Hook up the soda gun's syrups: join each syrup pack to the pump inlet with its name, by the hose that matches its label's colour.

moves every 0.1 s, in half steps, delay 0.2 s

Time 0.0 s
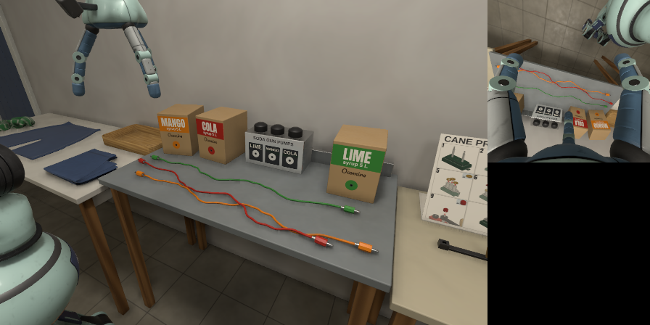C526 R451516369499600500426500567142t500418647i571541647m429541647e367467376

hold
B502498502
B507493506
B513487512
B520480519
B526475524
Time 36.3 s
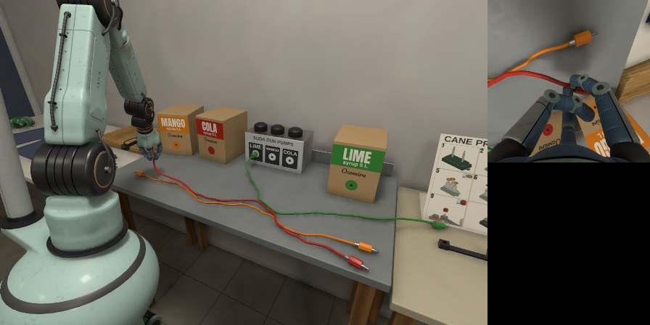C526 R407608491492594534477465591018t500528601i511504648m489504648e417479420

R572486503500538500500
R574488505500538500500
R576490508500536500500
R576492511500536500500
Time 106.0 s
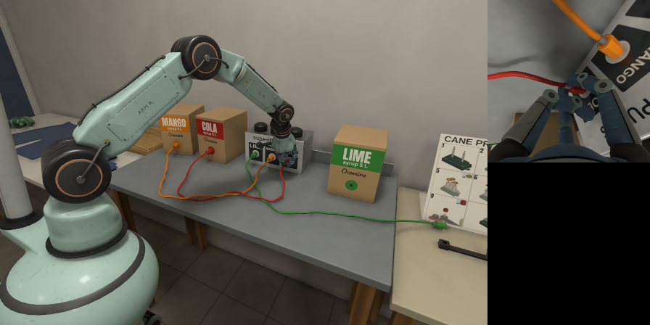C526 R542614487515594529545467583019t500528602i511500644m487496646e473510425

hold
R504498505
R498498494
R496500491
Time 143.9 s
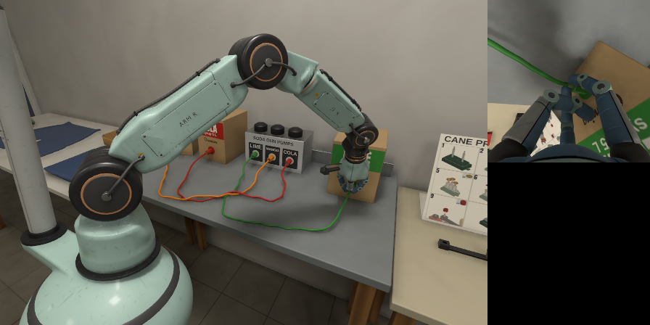C526 R588615436515594530542467584018t500529602i511501647m489501646e510511393

hold
hold
R503498508
R498500497
R497500492
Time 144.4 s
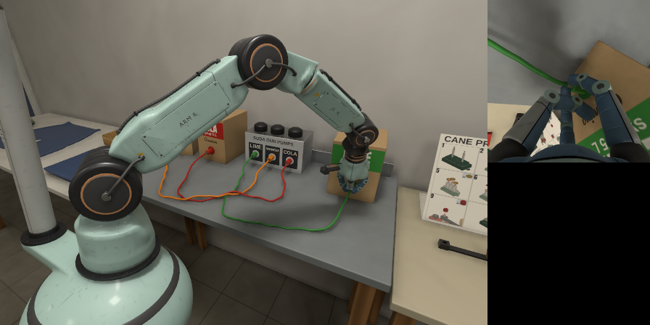C526 R589615436514594530542467584018t500528602i511501646m489500646e510511393

R497500492
R498498497
R500498500i496490496m506490496
Ri495483494m508483494
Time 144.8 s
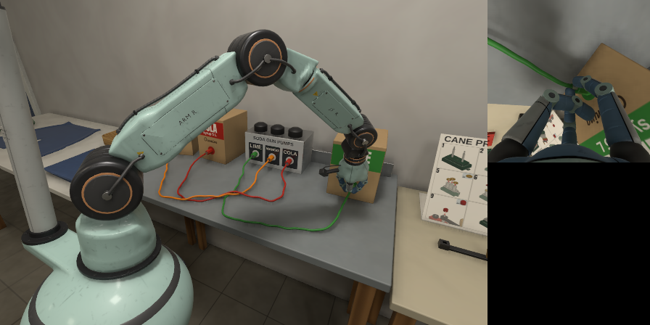C526 R587615433515594530542466584024t500529602i511511648m489511648e509509392

Ri493478491m509483493
R499500498i490482490m509488493
Ri494496497m508490494
Ri504510501m497496497
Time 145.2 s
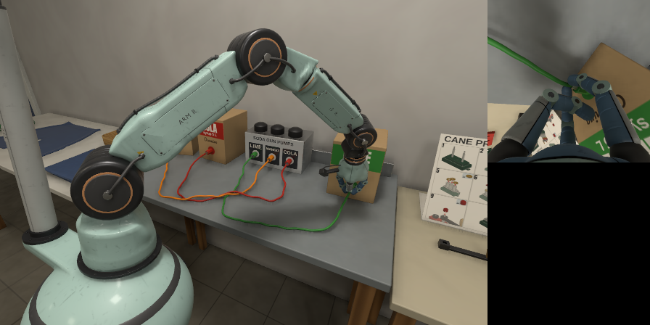C526 R587615434515594531542466584017t500529602i510499645m489501647e509508392

Ri505513503m490501499
Rt500500499i505512502m489505499
Rm496508501
Rm502507502
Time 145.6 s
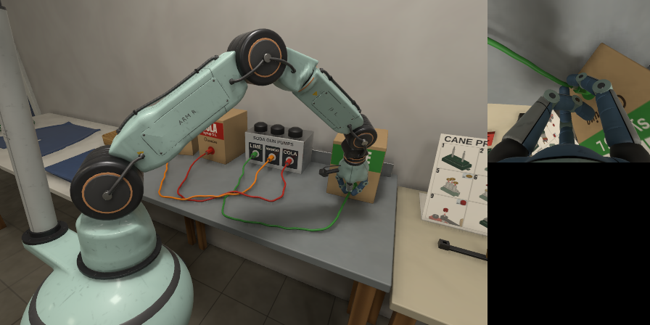C526 R587615434515594531542466584018t500528602i511499644m488499645e509509392

Rt500500501m504505502
hold
Rm502501500
hold
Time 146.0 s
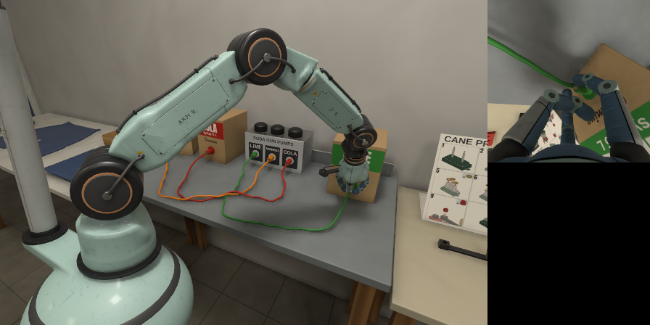C526 R587615433515594531542466584026t500529602i515508646m483507647e509508392

hold
R498488497t500470535i506504500m495504499
R496474491t500440543i516510500m484510499
R491458482t500432534i525515500m475515500
R487446472t500453512i521512500m478512500
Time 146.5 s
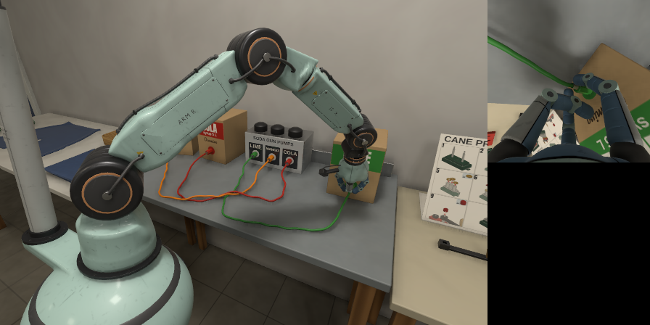C526 R587614433515594531542466584024t500524612i516509646m484509647e508508391

R481438462t500476502i513508500
R476442455
R474444449m498501500
R473446448
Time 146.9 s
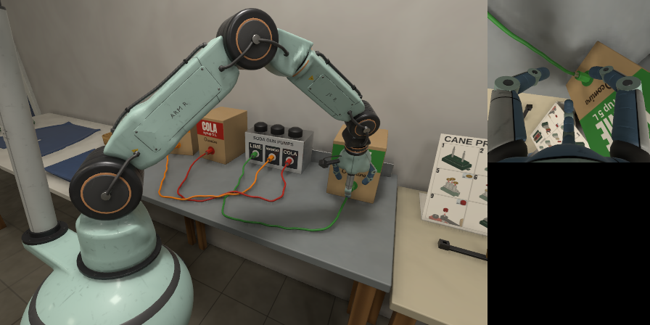C526 R584603427515594531542466584074t500456646i539523646m460523647e503499388

R474446445
R474446445
R474450449
R478454454
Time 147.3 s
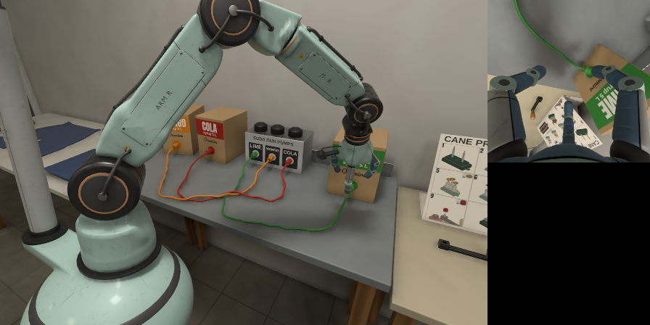C526 R578591416516594531542465584079t500452646i541524647m458524646e495489381

R484466465
R489478476
R494490489
hold
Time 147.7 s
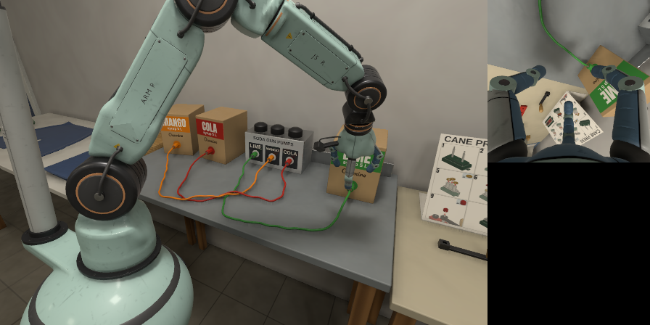C526 R574582406516594531542465584079t500452646i541524647m458524646e487483377

hold
hold
hold
hold
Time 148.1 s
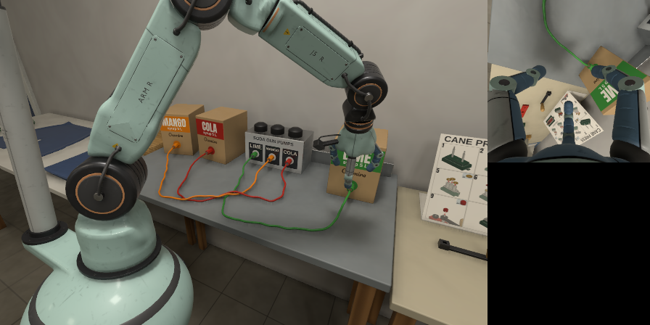C526 R573580404515594531542466584079t500452646i541524647m458524646e486482376

hold
hold
hold
hold
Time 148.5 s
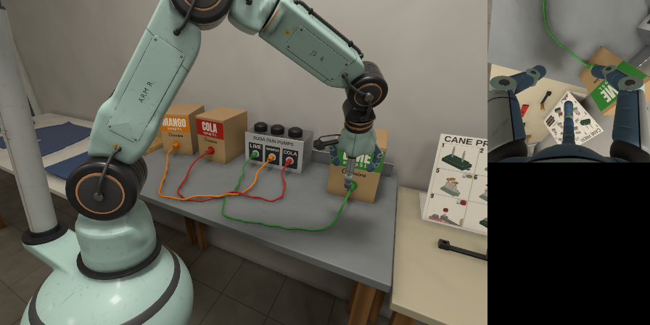C526 R573580404515594531542466584079t500452646i541524647m458524646e486482376

hold
hold
hold
hold
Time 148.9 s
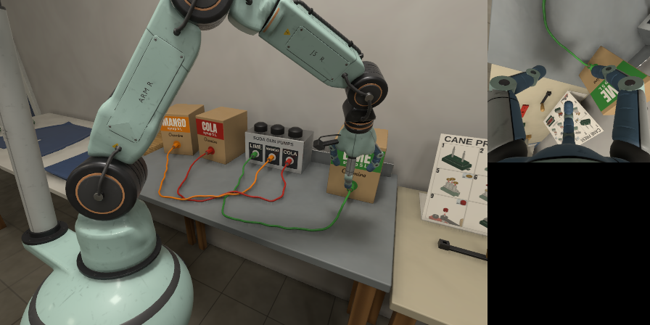C526 R573580404515594531542466584079t500452646i541524647m458524646e486482376

done
